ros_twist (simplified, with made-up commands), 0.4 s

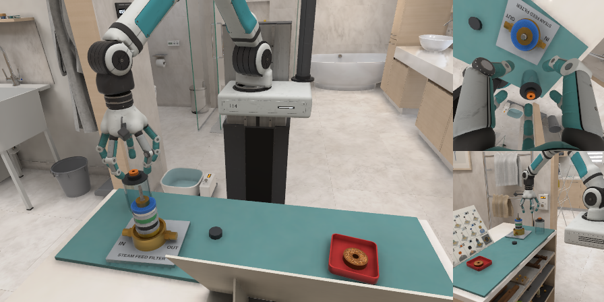R 567 -228 204, 0 0 -100, -39 -92 0, 86, tips 0 -51 147, 49 -16 147, 30 41 147, -30 41 146, -49 -16 147. Base. Camera 1131 152 553, -86 -21 -46, -22 98 -4

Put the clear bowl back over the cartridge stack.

twist: {linear: {x: -0.132, y: -0.098, z: -0.074}, angular: {x: 0.00, y: 0.00, z: 0.80}}
gripper: {position: 0.088}
thumb: {thumb_x: 0.000, thumb_y: 0.000, thumb_z: 0.000}
index: {index_x: 0.000, index_y: 0.000, index_z: 0.000}
middle: {middle_x: 0.000, middle_y: 0.000, middle_z: 0.000}
ring: {ring_x: 0.000, ring_y: 0.000, ring_z: 0.000}
little: {little_x: 0.000, little_y: 0.000, little_z: 0.000}
cmd_vel: {linear: {x: 0.000, y: 0.000}, angular: {z: 0.000}}
